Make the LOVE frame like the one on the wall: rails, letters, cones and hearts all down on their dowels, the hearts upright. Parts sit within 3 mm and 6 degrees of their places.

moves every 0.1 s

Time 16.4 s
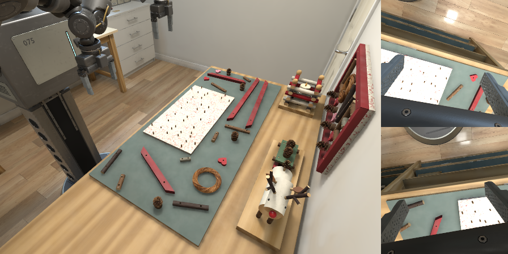C542 R418605422500600500545500589110e407517364 L470586506500600500545500589110e430499554

hold
R500497500 L500497500
R500490500e500490500 L500490500e499491500
R500482500e500482500 L500482500e500482500
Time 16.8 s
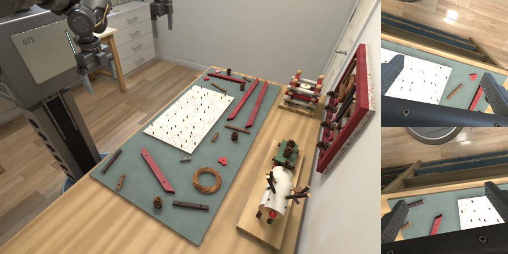C542 R419602422500600500545500589110e407516364 L470583506500600500545500589110e430498554

R499478500e501478500 L499478500e501477500
R499481500e501481500 L499481500e502480500
R500489500e501488500 L500489500e501488500
Le501496500
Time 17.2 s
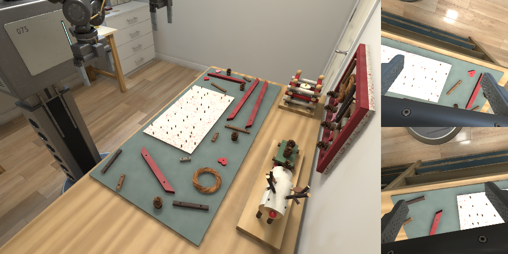C542 R418596422500600500545500589110e407508364 L470577506500600500545500589110e430490554

R500500500 L500500500
hold
hold
B500500501
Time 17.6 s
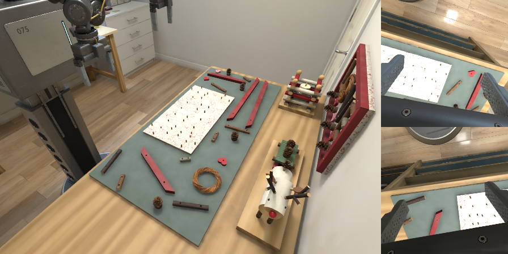C542 R418596422500600500545500589110e407508364 L470577506500600500545500589110e430490554

B500500506
B500500514
B500500525
B500500535
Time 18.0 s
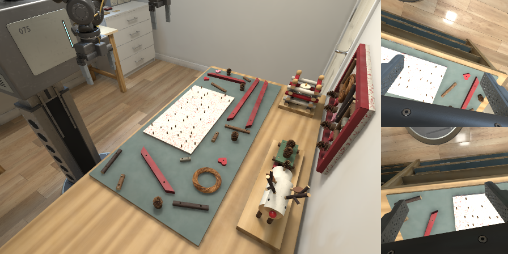C542 R420596426500600500541500591110e411508366 L467577512500600500541500591110e426490557

B500500545
B500500553
L499500501 B500500560
R500500501 B500500566
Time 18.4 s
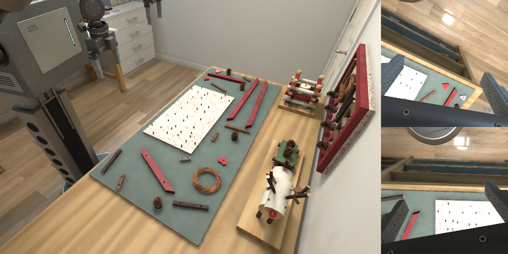C542 R423596436500600500528500596110e423508377 L458577528500600500528500596110e410490568

L499499501 B500500572
L499499501 B500500576
B500500580
L499500500 B500500582
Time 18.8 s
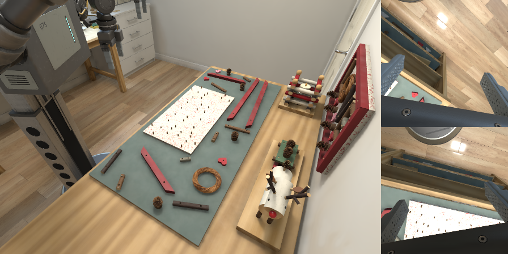C542 R425596457500600500503500600110e438508396 L435577554500600500503500600110e383490580

B500500583
B500500584
B500500581
B500500579
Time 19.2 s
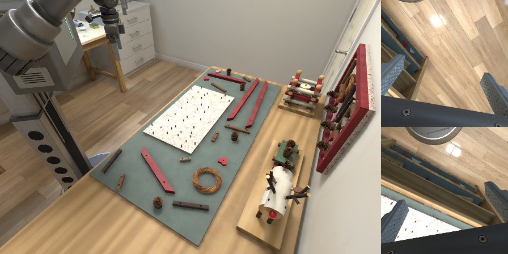C542 R422596476500600500479500598110e449508420 L408577573500600500479500598110e351491585

B500500573
B500500570
B500500563
B500500555
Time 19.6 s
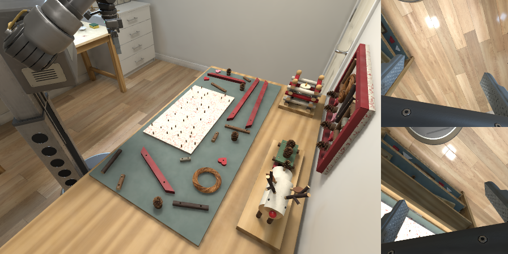C542 R416596489500600500462500592110e454508442 L386577582500600500462500592110e323491583

B500500547
B500500539
L502500499 B500500530
R501499499 B500500519
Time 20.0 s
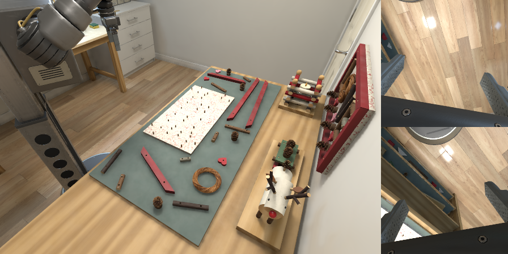C542 R412596497500600500451500587110e454508455 L370577586500600500451500587110e308491580

B500500510
L502499499 B505500503
R501500499 B517500501
R502501500 B532500502
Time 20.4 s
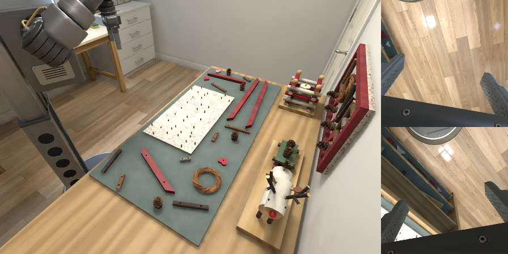C542 R414595499501600500449500586110e457508458 L371576587501600500449500586110e309490580

B546500503
B555500504
L504502503 B559500505
B557500505
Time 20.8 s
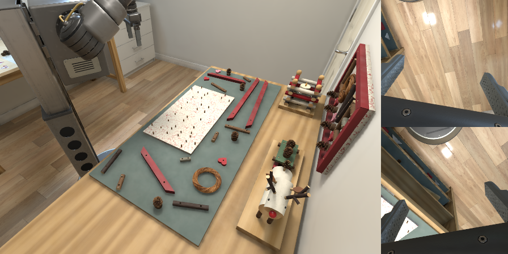C542 R435596513500600500448500586110e476508471 L391577601500600500448500586110e326490591

B552500505
B541500504
B528500503
B513500502
